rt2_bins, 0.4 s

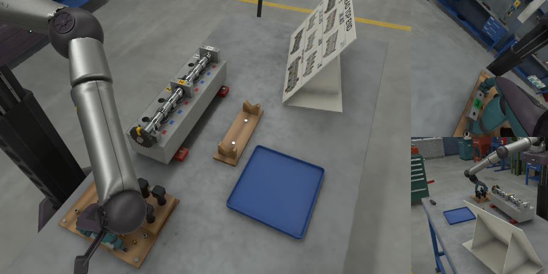R 510 -211 887, 0 0 -100, -100 -1 0, 77, tips 15 1 124, 24 93 125, 6 93 125, -10 40 66, -21 39 59. Base. Camera 878 -331 1568, -33 56 -76, 89 45 -5

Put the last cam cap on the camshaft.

0 128 128 128 128 128 128 92 128 135 128 128 120 128 128 121 128 128 128 128 128 128 128 128 128 128
